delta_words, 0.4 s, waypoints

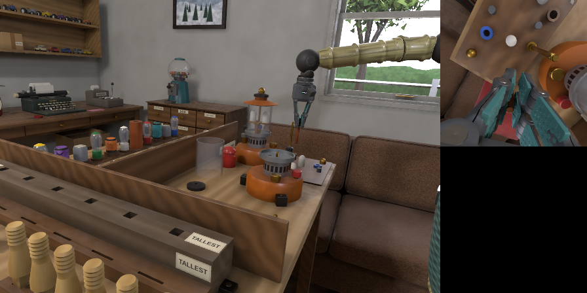R 324 195 1129, 0 100 2, -98 -1 18, 8. Camera 358, 1 27 96, 100 -5 0

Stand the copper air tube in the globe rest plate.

R left 15 up 55 near 141 tipaway 0 close 8
